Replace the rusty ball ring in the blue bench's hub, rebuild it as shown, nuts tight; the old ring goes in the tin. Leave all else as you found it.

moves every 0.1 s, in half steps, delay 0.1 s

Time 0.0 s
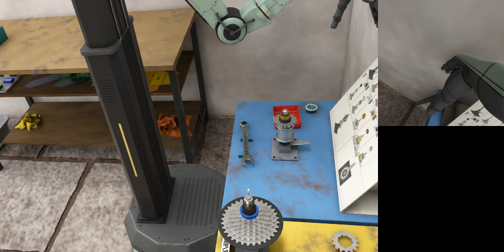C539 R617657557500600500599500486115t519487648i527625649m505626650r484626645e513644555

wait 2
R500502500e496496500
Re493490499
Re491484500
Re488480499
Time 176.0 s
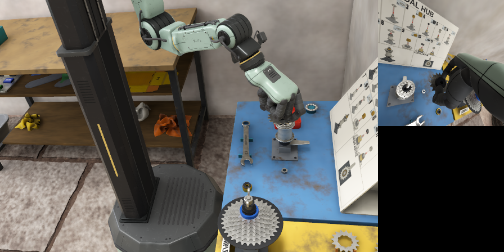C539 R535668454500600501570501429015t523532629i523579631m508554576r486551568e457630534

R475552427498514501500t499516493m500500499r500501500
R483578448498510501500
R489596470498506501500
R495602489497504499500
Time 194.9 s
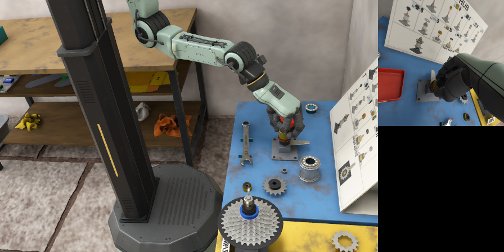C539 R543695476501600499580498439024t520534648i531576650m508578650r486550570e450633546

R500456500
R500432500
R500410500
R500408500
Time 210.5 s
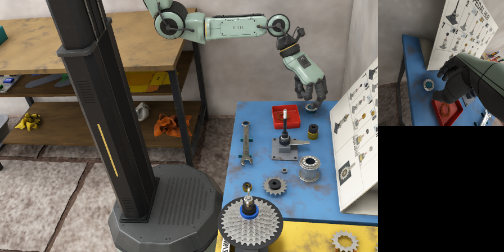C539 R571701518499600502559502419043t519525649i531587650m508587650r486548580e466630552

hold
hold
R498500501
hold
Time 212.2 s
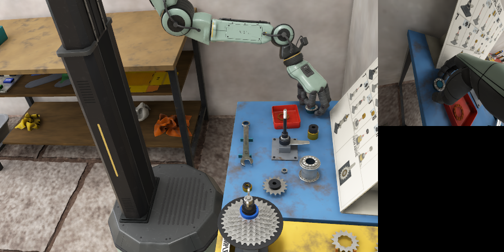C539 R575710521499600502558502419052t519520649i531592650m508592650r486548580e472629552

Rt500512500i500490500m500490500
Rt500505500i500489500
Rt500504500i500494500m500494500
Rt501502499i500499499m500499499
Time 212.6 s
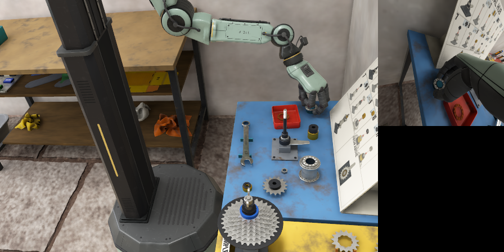C539 R575710521499600502558502419035t519528649i531582650m508583650r486548580e472629552

Rt501508498i500500499m500498499r500500498
Rt501512497i499498499m500497498r500500496
Ri499496499m500495498
Ri499495499r500500496
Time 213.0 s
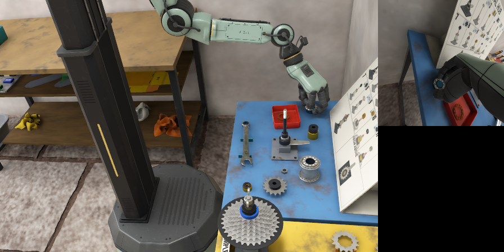C539 R575710521499600502558502419034t520530648i531583650m508583650r486548578e472629552

Rr500500497
Rr500500497
Rr500501497
R500496500
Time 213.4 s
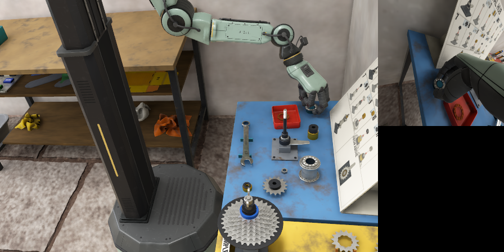C539 R575710521499600502558502419033t519531648i531583650m508583650r487548574e472629552

R500490500r500501497
R500476500
R500460500r500501497
R500436500
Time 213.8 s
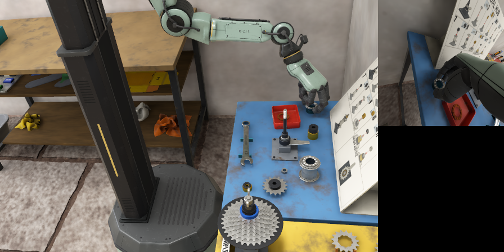C539 R575707521499600502558502419033t519531648i531583650m508583650r486550570e471629552

R500414500
R497398499r500502499
R495394494
R488398481501496502500
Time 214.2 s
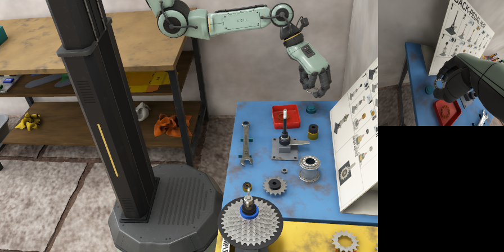C539 R574687521500600502559501419033t519531648i531583650m508583650r486551568e468630552

R479408466499494503500
R464430446501490502500
R450458427501486502500
R440480416500484500500
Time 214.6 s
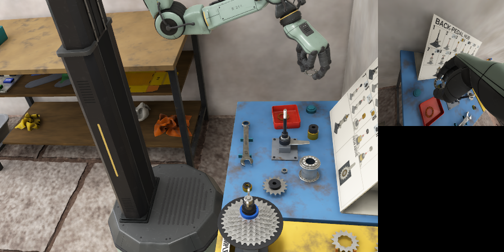C539 R570670514499600502562502422033t519531648i531583650m508583650r486552568e465631551

R438492412500484500500
R438500412498484501500
R440500411498484501500
R441502413498484501500
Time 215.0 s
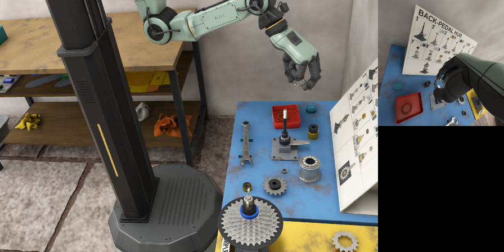C539 R556667495499600502572502430033t519531648i531583650m508583650r486552568e457632547

R444504418498486501500
R456510439500490500500
R476518465500494500500
R490518485
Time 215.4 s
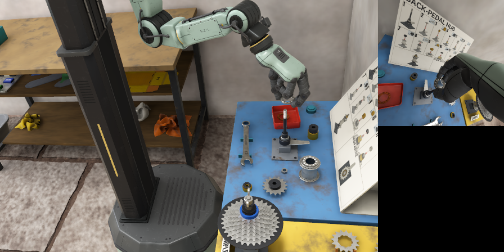C539 R545668478499600502579502438033t519531648i531583650m508583650r486552568e454633544

hold
hold
hold
hold
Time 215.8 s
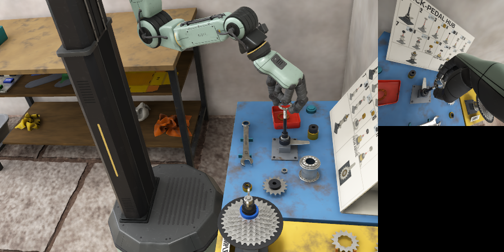C539 R543671476498600501579502439033t519531648i531583650m508583650r486552568e453633544

R500508500
R500522500
R498550501
R498578501
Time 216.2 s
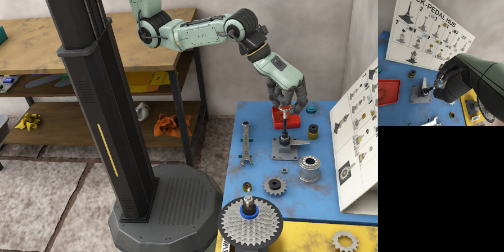C539 R543674476498600501579502439033t519531648i531583650m508583650r486552568e452633544

R500594500
R500592500
R500572500
R500546500
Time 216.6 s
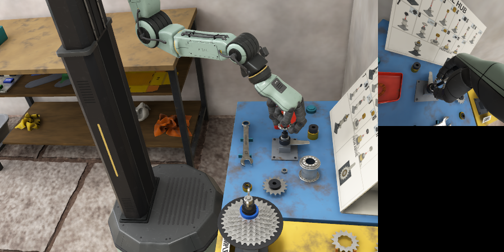C539 R543692476498600502579503439033t519531648i531583650m508583650r486552568e452633545

R500526500
R500516500
R500514500
R500512500
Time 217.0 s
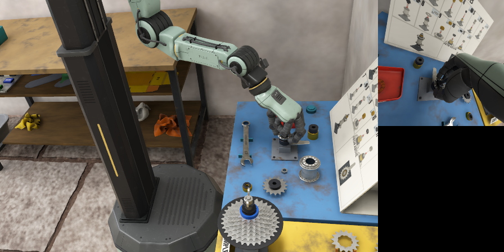C539 R543699476498600501579502439033t519531648i531583650m508583650r486552568e452633545

R500508500t499509498i500495499
hold
hold
Rt500505499i499498499m500497499
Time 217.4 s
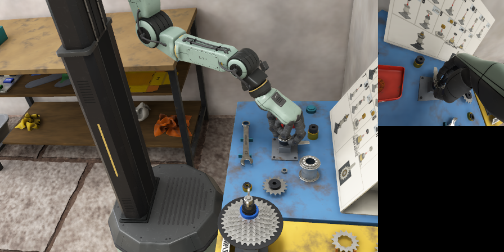C539 R543701476498600501579502439033t519531648i531582650m508583650r486552568e452633545

Rt501500500i499500500m500499500
Rt501500500i500501500m500501500
Rt501499500i500501500
Ri500501500m500501500
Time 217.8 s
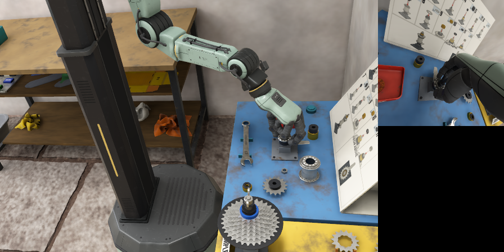C539 R543701476498600501579502439035t519529648i531583650m508584650r486552568e452633545

Rt500499500i500502500m500501500
Rt500495500i500505500m500505500r500500501
Rt500494500i500506500m500506500r500498505
Ri500504500m500504500r500499506
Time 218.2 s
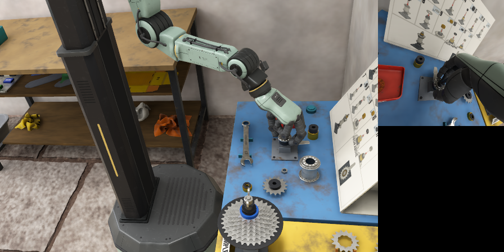C539 R543701476498600501579502439044t519525648i531588650m508588650r486552569e452633545

Rr500499506
Rr500499506
Rr500498505
R500492500r500498504
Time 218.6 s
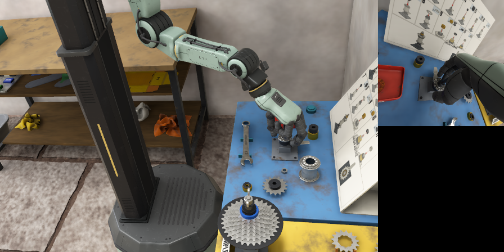C539 R543701476498600501579502439048t519523648i531590650m508590650r487549577e452633545

R500474500
R500452500
R500432500r500500501
R500420500
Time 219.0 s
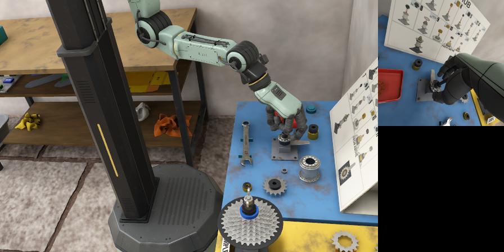C539 R543693476499600501579502439048t519522648i531590650m508590650r486548579e451633545

R500414500
R500420500
R500430500
R511446504500498500500
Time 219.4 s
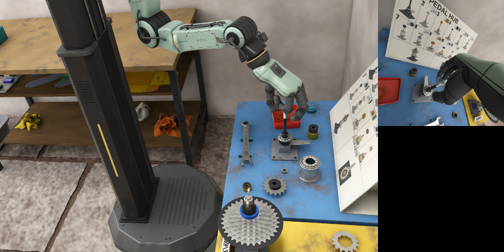C539 R543675476499600501579501439048t519522648i531590650m508590650r486548580e452633545

R527462509500494500500
R548478516500490500500
R574490523499484498500
R575502525498482496500
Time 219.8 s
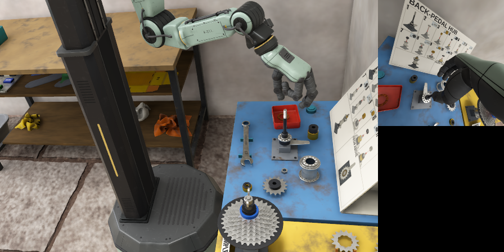C539 R551668479499600500583501444048t519522648i531590650m508590650r486548580e456632542

R562508521498486496500
R543532514499492498500
R528564511499494498500
R517588507
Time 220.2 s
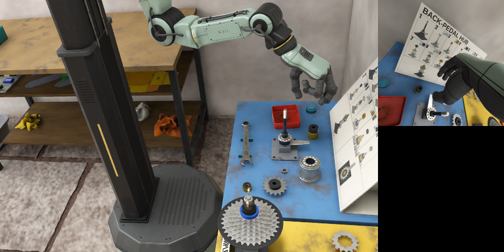C539 R564675483500600499588499452048t519522648i531590650m508590650r486548580e464630540

R508600503501498497500
R503590501
R497566499
R497538499
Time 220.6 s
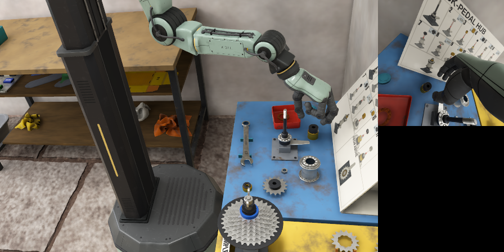C539 R566694483501600500588499453048t519522648i531590650m508590650r486548580e464630540

R497518499
R498506501
hold
R500502500
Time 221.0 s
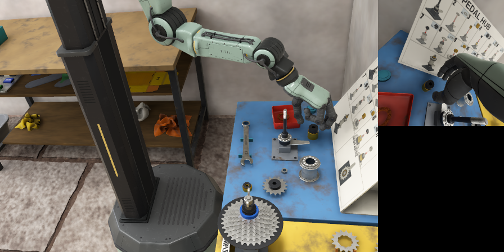C539 R565696483501600500588499453048t519522648i531590650m508590650r486548580e464630540

hold
hold
hold
R507510514
R513522527
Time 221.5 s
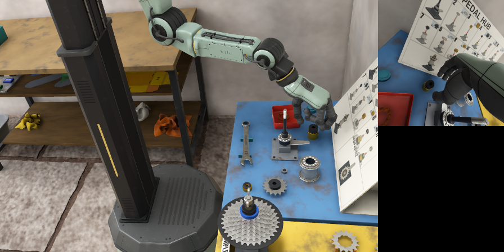C539 R565696483501600500588499453048t519522648i531590650m508590650r486548580e464630540

R512530523
R506534513
R502538504
R500536500
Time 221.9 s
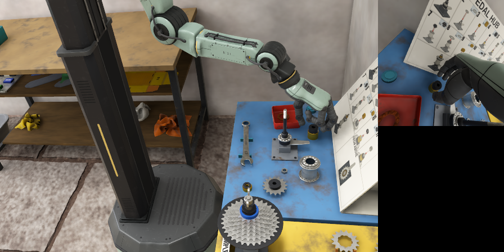C539 R568703488501600499588499453048t519522648i531590650m508590650r486548580e465630540

R500526500
R500518500
hold
hold
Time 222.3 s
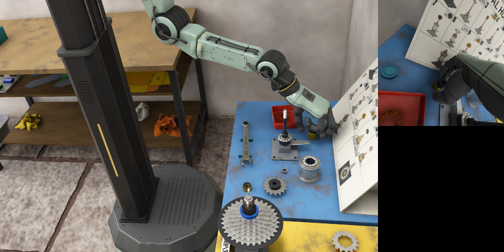C539 R568709488501600500588499453048t519522648i531590650m508590650r486548580e466629540

hold
hold
Rt500501500i500499500m500498500
Rt500505500i500495500m500495500
Rt500508500i500492500m500492500
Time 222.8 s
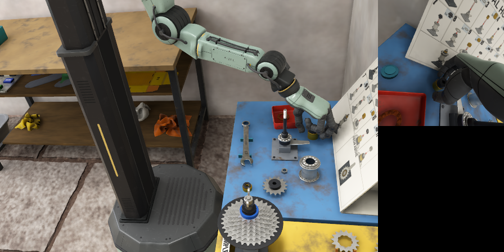C539 R568709488501600500588499453045t519524648i531588650m508588650r486548580e466629540

Rt500511500i500489500m500490500
Rt500510500i500489500m500489500
Rt500509500i500495500m500495500
Rt500499500i499500500m500499500
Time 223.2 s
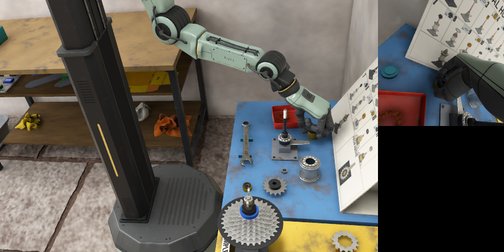C539 R568709488501600500588499453027t519533649i531578650m508579651r486548580e466629540

Rt501506498i499498499m500497498r500500498
Rt501513496i499493498m500493497r500500496
Rt502518495i499491497m500491496
R500500500r500500496
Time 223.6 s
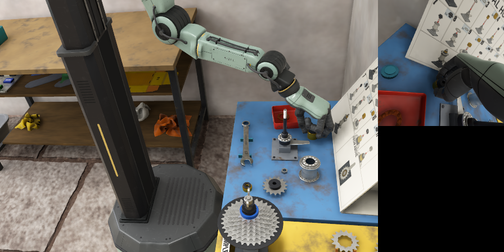C539 R568709488501600500588499453025t520534648i531578650m508578650r486548577e466629540

Rt501518495i499491498m499490497r500500497
Rr500500497
Rr500501497
Rr500501497
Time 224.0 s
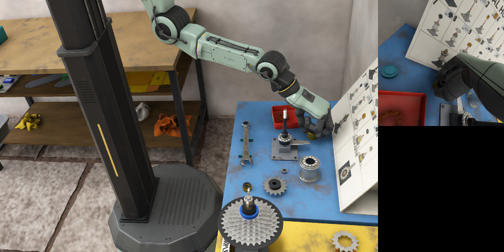C539 R568709488501600500588499453024t520534648i531577650m508577650r486549573e466629540

hold
R500494500r500501497
R500486500
R500472500
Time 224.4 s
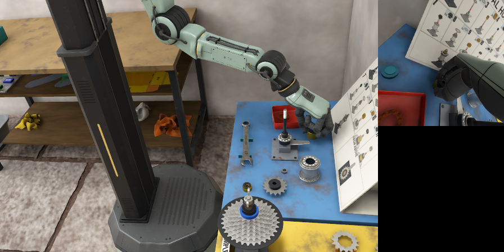C539 R568708488501600500588499453024t520534648i531577650m507577650r486550570e466629540

R500456500r500501498
R500432500
R500412500
R500400500
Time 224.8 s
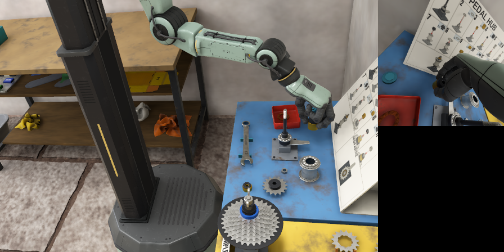C539 R568697488502600499588498453024t520534648i531577650m507577650r486551567e464630541

R499398498500500500500
R494400496500502500500
R486404494
R471422487501504502500
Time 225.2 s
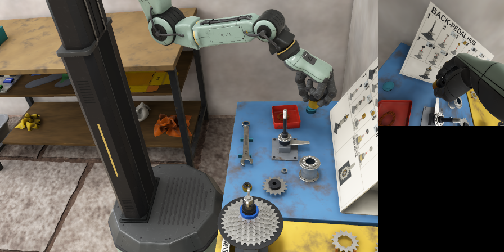C539 R567675487502600499588498452024t520534648i531577650m507577650r486551567e463630541

R459446480501508502500
R445474474500512500500
R432492467500514500500
R425502466501514502500
